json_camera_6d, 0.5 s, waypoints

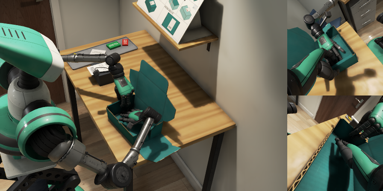R -46 164 1734, -6 71 71, -57 -61 55, 30, tips 56 104 74, 26 142 99, 5 155 101, -18 145 97, -40 123 85. L -105 38 1751, -6 73 69, -58 -58 57, 12, tips 13 -31 123, 23 -57 123, 5 -59 124, -10 -43 56, -22 -42 51. Base. Camera 1255, 2 -75 -66
{"right": {"position": [-0.046, 0.164, 1.734], "rotation": [-0.819, 0.369, -0.439, -0.570, -0.606, 0.555], "gripper": 0.030, "thumb": [0.056, 0.104, 0.074], "index": [0.026, 0.142, 0.099], "middle": [0.005, 0.155, 0.101], "ring": [-0.018, 0.145, 0.097], "little": [-0.040, 0.123, 0.085]}, "left": {"position": [-0.105, 0.038, 1.751], "rotation": [-0.811, 0.366, -0.456, -0.582, -0.583, 0.567], "gripper": 0.012, "thumb": [0.013, -0.031, 0.123], "index": [0.023, -0.057, 0.123], "middle": [0.005, -0.059, 0.124], "ring": [-0.010, -0.043, 0.056], "little": [-0.022, -0.042, 0.051]}, "base": [0.000, 0.000, 0.000]}

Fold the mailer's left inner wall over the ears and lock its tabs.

{"right": {"position": [-0.047, 0.169, 1.737], "rotation": [-0.814, 0.370, -0.447, -0.578, -0.581, 0.573], "gripper": 0.030, "thumb": [0.056, 0.104, 0.074], "index": [0.027, 0.143, 0.094], "middle": [0.006, 0.153, 0.102], "ring": [-0.018, 0.145, 0.098], "little": [-0.040, 0.123, 0.086]}, "left": {"position": [-0.105, 0.006, 1.726], "rotation": [-0.811, 0.364, -0.459, -0.570, -0.667, 0.480], "gripper": 0.000, "thumb": [0.018, -0.055, 0.115], "index": [0.021, -0.050, 0.122], "middle": [0.006, -0.049, 0.120], "ring": [-0.010, -0.040, 0.061], "little": [-0.021, -0.040, 0.056]}, "base": [0.000, 0.000, 0.000]}
